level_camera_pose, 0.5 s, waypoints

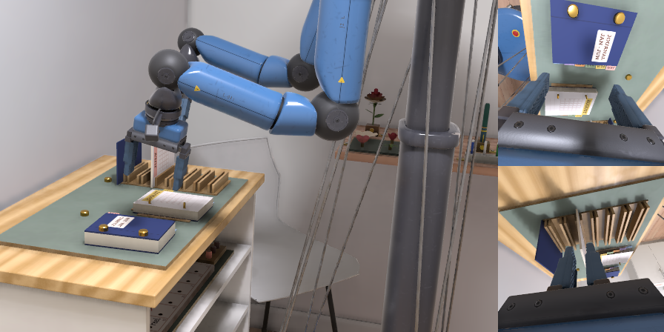R -169 411 1817, -12 87 -48, 97 0 -25, 19. L -171 420 1378, -14 97 19, -95 -19 25, 94. Base. Camera 1412, 1 27 96, 100 -4 0
R458603704488587452597500475019 L457605595486597519405481525094 B500500500

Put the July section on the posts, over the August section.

R456612699487587452597500474019
